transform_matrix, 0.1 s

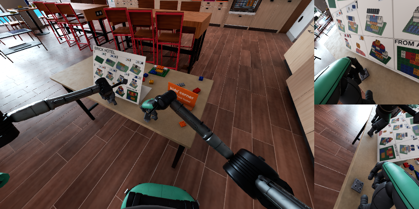R 497 107 759, 0 0 -100, 54 84 0, 24, tips 16 20 106, 16 74 108, 6 43 74, -10 40 66, -21 39 59. L 590 356 758, -1 -1 -100, -76 -65 1, 24, tips 16 -20 106, 16 -74 107, 6 -44 74, -10 -40 66, -22 -39 60. Base. Head 7 40. Camera 151 11 1264, 65 9 -75, 12 -99 -2
right matrix: -0.840 0.542 0.000 0.497 0.542 0.840 -0.005 0.107 -0.002 -0.004 -1.000 0.759; gripper: 0.024; thumb: 0.016 0.020 0.106; index: 0.016 0.074 0.108; middle: 0.006 0.043 0.074; ring: -0.010 0.040 0.066; little: -0.021 0.039 0.059
left matrix: 0.649 -0.761 -0.008 0.590 -0.761 -0.649 -0.009 0.356 0.002 0.012 -1.000 0.758; gripper: 0.024; thumb: 0.016 -0.020 0.106; index: 0.016 -0.074 0.107; middle: 0.006 -0.044 0.074; ring: -0.010 -0.040 0.066; little: -0.022 -0.039 0.060
base: 0.000 0.000 0.000
head: 0.121 0.697

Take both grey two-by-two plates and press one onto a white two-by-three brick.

right matrix: -0.845 0.534 0.005 0.497 0.534 0.845 0.007 0.120 -0.001 0.009 -1.000 0.756; index: 0.016 0.075 0.108; ring: -0.010 0.040 0.065
left matrix: 0.697 -0.717 -0.004 0.608 -0.717 -0.697 -0.005 0.396 0.001 0.006 -1.000 0.755; little: -0.021 -0.039 0.060
